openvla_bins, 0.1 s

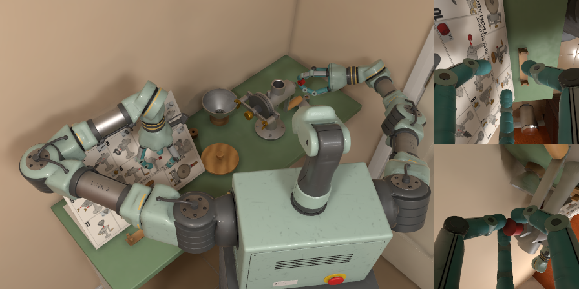R 287 -219 1533, -95 5 31, -17 75 -64, 11, tips 0 -9 141, 16 5 144, -14 4 144. L -160 42 1259, 0 62 78, 90 34 -27, 45, tips 0 30 146, 26 -15 147, -26 -15 147. Base. Camera 1227, 0 -62 -79

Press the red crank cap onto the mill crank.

127 127 128 128 128 128 0 128 128 128 128 128 128 128 128 128 128 128 128 128 128 128 80 128 128 128 128 128 128 128 128 128 128 128 128
